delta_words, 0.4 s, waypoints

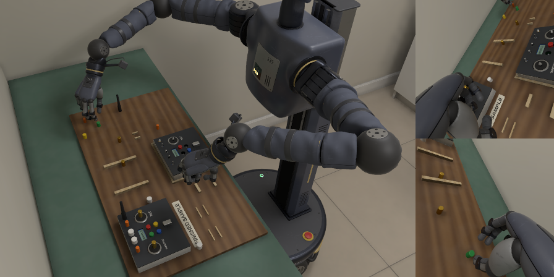R -388 947 1106, -1 100 -5, -32 -5 -95, 26, tips 15 26 125, 24 67 125, 6 67 126, -10 41 66, -22 39 59. L -20 880 747, 0 100 0, 98 0 -17, 15, tips 17 -25 106, 17 -68 108, 6 -44 74, -10 -40 66, -21 -39 60. Base. Camera 1018, 1 69 72, 100 -1 0

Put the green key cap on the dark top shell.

R down 28 tipleft 1 close 1t500500500i500500500m500500500r500500500l501500500 L right 0 close 1t500500500i500501500m500500500r500500500l500500500 B500500500
